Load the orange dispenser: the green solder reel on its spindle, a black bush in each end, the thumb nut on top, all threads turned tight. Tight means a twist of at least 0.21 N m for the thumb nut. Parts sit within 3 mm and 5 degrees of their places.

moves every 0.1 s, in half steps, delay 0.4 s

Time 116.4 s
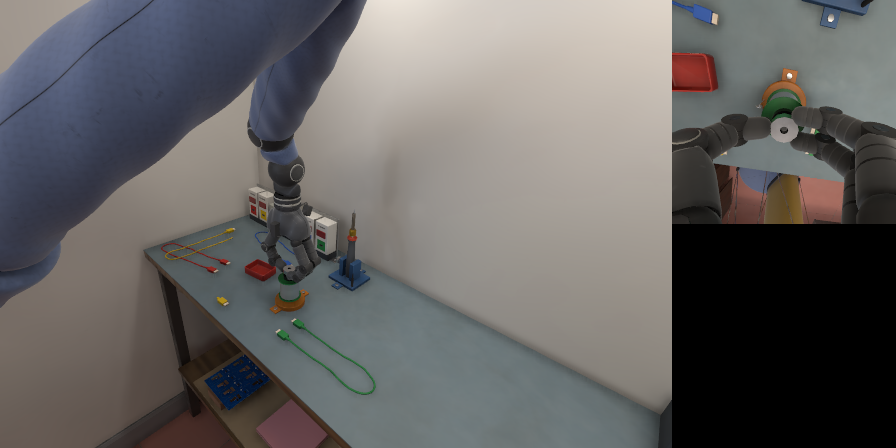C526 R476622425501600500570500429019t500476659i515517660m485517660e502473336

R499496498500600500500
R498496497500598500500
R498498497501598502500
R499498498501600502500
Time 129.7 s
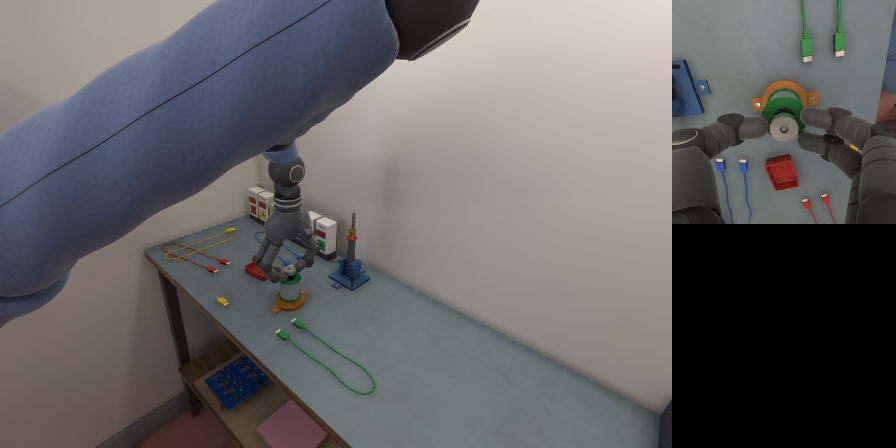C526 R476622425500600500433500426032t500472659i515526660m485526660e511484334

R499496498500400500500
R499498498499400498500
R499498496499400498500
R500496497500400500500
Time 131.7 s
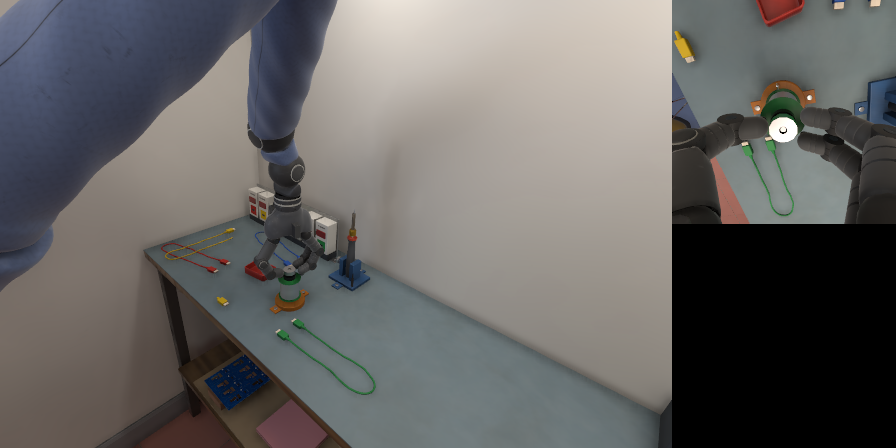C526 R476622425500600500585500553030t500473659i515525660m485525660e493464341

R502496499500518500500i500496500m500500501
R499498498500536500500i500496501m500501500
R499498498501554502500i500496501
R499498498501576502500t500502499i500501500m500499499
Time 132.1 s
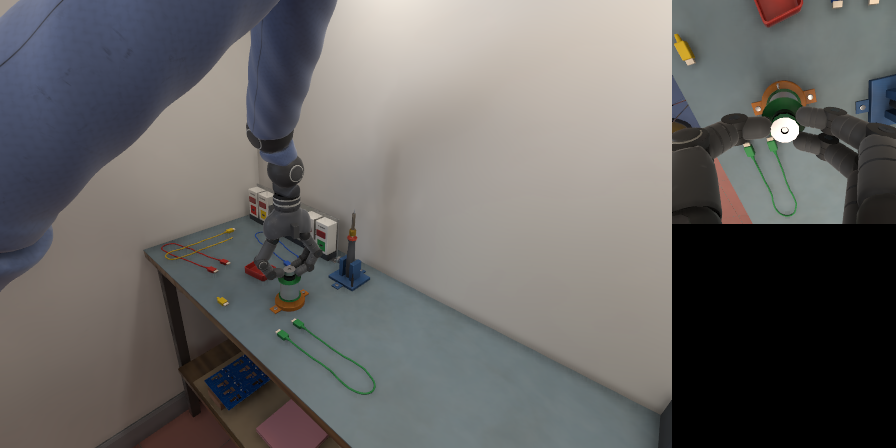C526 R476622425501600501587499549023t500474659i515520660m485520660e494464340

R499496496500592500500t500505498i500499498m500496498
R498498497500598500500t500508497i500497498m500494498
R498498497500598500500t500508497i500494497m500493497e523526497
R499496498501598502500m500494498
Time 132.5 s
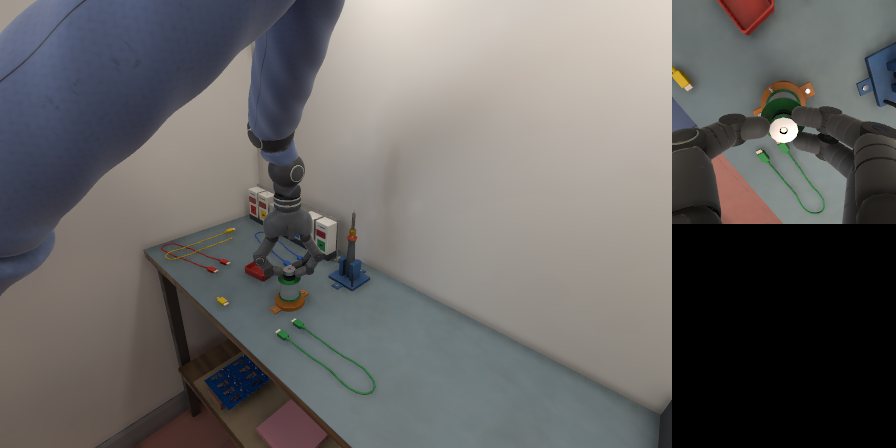C526 R476622425500600501599500512023t500474659i515517660m485521660e497467339

R499496498500600500500t500507497i500494498m500494498
R499496498500600500500
R499498498502600499500m500494498
R499498498502598499500e520524497
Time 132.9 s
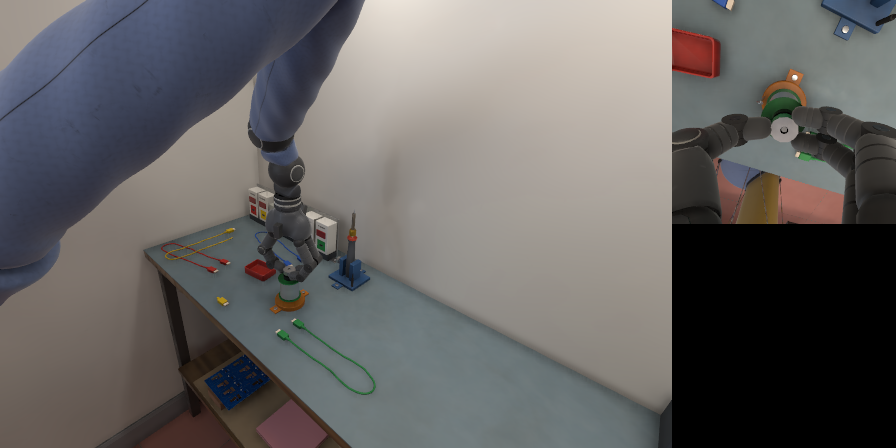C526 R476623425500600500582500443019t500476658i515517659m485519659e502472337

R499496498501598502500
R499498498501600502500
R499498498500600500500
R499498498500600500500
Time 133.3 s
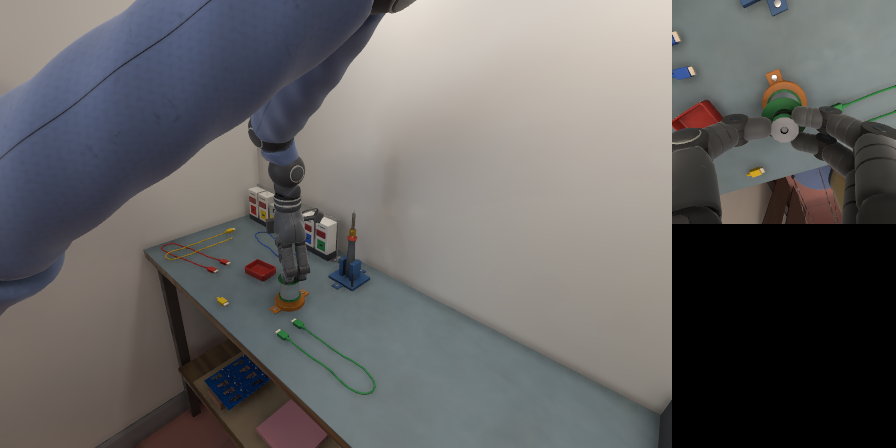C526 R476622425500600501522500403019t500476658i515517660m485518660e506477335

R499498498500598500500
R499498498500598500500e516524501
R499498498500600500500
R499496498500600500500
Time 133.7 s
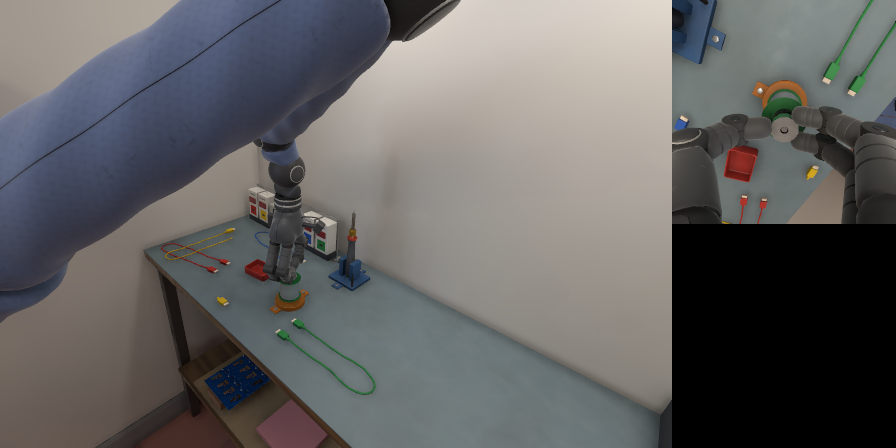C526 R476623425500600500451500413019t500476658i515517660m485518660e510483334

R499498498501600502500
R499498498503598500500
R499496498500598500500
R499498498500600500500e511520504
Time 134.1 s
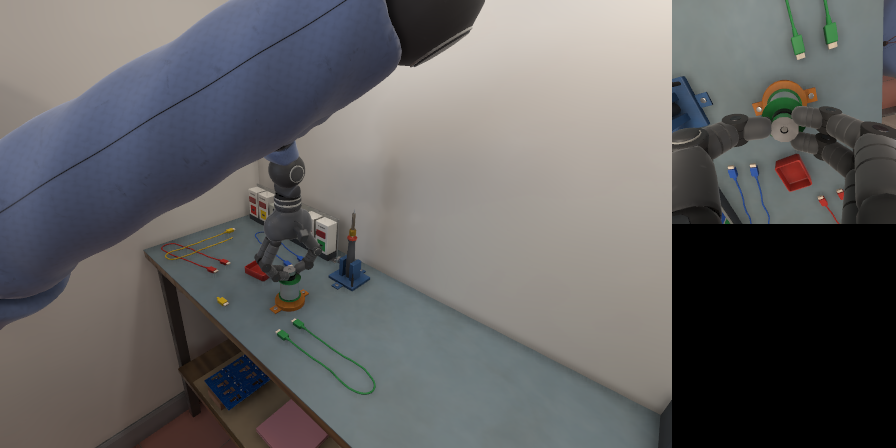C526 R476622425500600500405500469019t500476658i515517660m485518660e513488333

R499498498500600500500
R499498498500600500500
R499498498500600500500
R499498498500598500500
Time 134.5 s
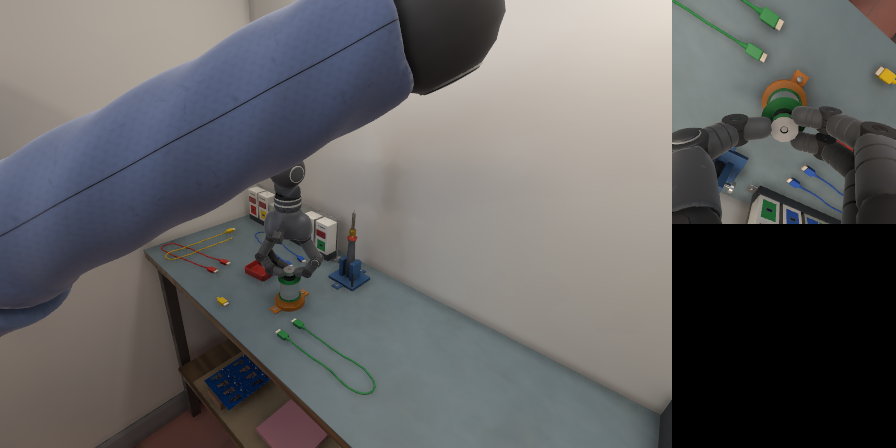C526 R476623425500600501409500541019t500476658i515517660m485518660e516492332

R499498498501598502500
R499498498501600502500
R499498498500600500500
R499498498500596500500
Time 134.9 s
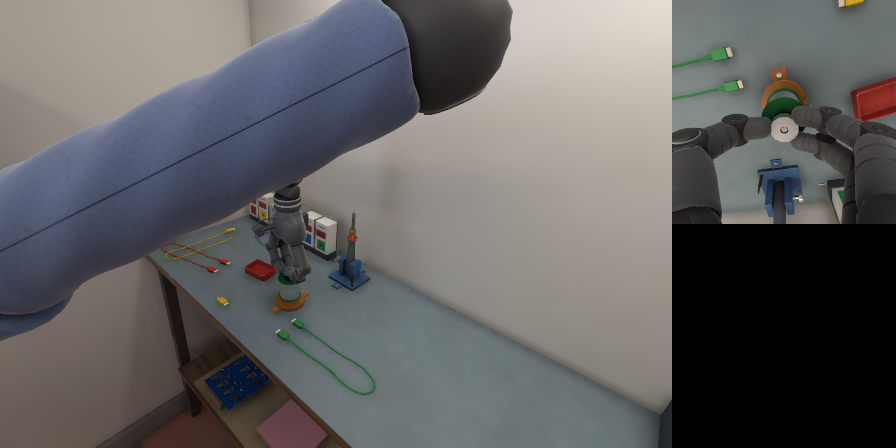C526 R476623425500600500460500591019t500476658i515517660m485518660e519497332

R499498498500588500500
R499498498500568500500
R500498497500536500500
hold
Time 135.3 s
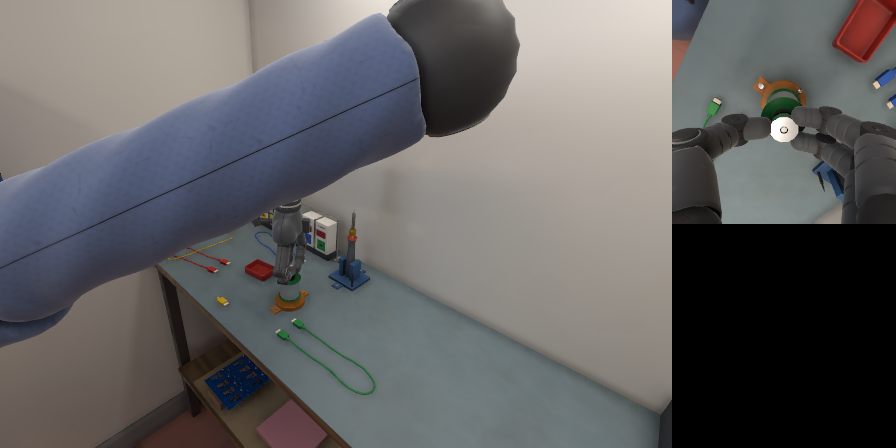C526 R476623425500600501531499595019t500476658i515517660m485518660e521501331

hold
R499498498500492500500t500506498i500496498
R499498498500486500500t500502499i500498499m500498499
R499498496500474500500t500499500i500501500m500501500
